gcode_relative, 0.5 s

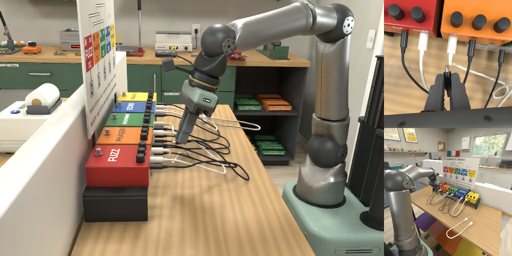R 501 217 114, 34 7 -94, 22 -98 0, 10. Camera 536 941 409, -7 -93 -35, -100 7 3

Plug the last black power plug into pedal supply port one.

G91 G1 X25.3 Y-55.5 Z-43.9 A0.4 B0.1 C-11.3 S0.2
